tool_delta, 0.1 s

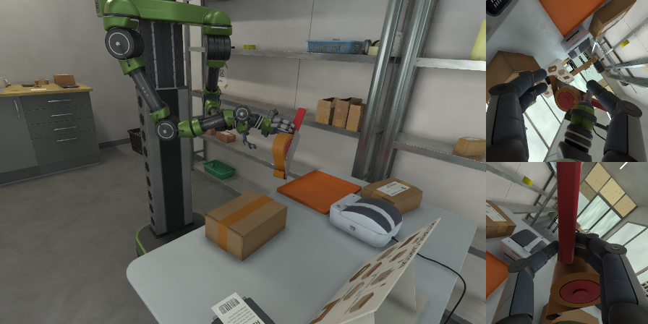R 217 311 1093, 79 -2 -61, -44 -71 -55, 16, tips 0 -17 145, 12 17 146, -12 14 145. L 95 411 1260, 66 42 -62, 71 -63 31, 60, tips 0 39 145, 12 -38 146, -12 -38 147. Base. Camera 666, 1 39 92, 100 -4 0

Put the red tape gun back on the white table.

R501500500500500499485t500532483i500474488m500482493 L501500500500500500499t500500500i500499500m500500500 B501497504
